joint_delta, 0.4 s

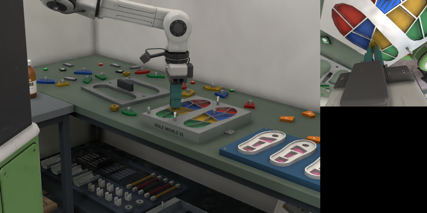R joints -38 59 110 101 -55 -79 -5, 664 -150 50, 0 0 -100, -93 -38 0, 10. Torso joints 468. Base. Camera -705 -481 531, 91 25 -33, 27 -96 1

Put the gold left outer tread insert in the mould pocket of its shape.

R500497502495502503503515 B500500500
